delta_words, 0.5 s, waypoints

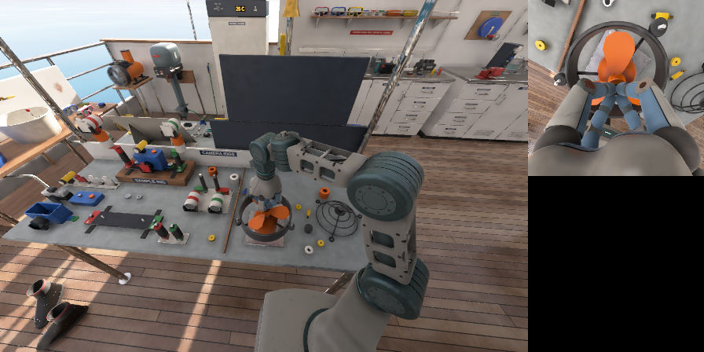R 6 553 401, 0 100 0, 96 0 -28, 7, tips 0 -13 157, 13 0 157, 0 13 157, -13 0 157. Base. Head 9 45. Camera 739, 0 71 71, 100 0 0

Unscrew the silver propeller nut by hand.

R down 5 ccw 57 close 1t500501499i499500500m500500500r501500500 B500500500
